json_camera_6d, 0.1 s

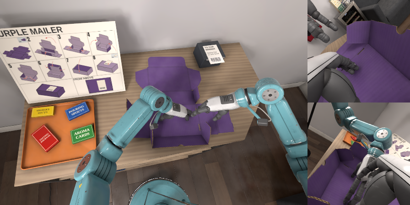R 196 54 628, -27 50 82, -96 -19 -20, 54, tips 15 -1 124, 15 93 126, 6 43 74. L 91 71 724, -6 39 92, -100 4 -8, 96, tips 16 11 122, 21 -105 124, 4 -107 125. Base. Camera 694, 8 -41 -91
{"right": {"position": [0.196, 0.054, 0.628], "rotation": [-0.061, 0.844, -0.533, -0.962, -0.193, -0.195], "gripper": 0.054, "thumb": [0.015, -0.001, 0.124], "index": [0.015, 0.093, 0.126], "middle": [0.006, 0.043, 0.074]}, "left": {"position": [0.091, 0.071, 0.724], "rotation": [0.066, 0.919, -0.389, -0.996, 0.038, -0.079], "gripper": 0.096, "thumb": [0.016, 0.011, 0.122], "index": [0.021, -0.105, 0.124], "middle": [0.004, -0.107, 0.125]}, "base": [0.000, 0.000, 0.000]}

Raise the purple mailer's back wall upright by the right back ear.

{"right": {"position": [0.229, 0.036, 0.629], "rotation": [-0.292, 0.663, -0.689, -0.916, -0.402, 0.002], "gripper": 0.053, "thumb": [0.016, 0.000, 0.124], "index": [0.016, 0.093, 0.126], "middle": [0.006, 0.043, 0.074]}, "left": {"position": [0.085, 0.079, 0.734], "rotation": [0.070, 0.912, -0.403, -0.994, 0.028, -0.108], "gripper": 0.087, "thumb": [0.017, 0.007, 0.123], "index": [0.021, -0.106, 0.124], "middle": [0.005, -0.093, 0.128]}, "base": [0.000, 0.000, 0.000]}
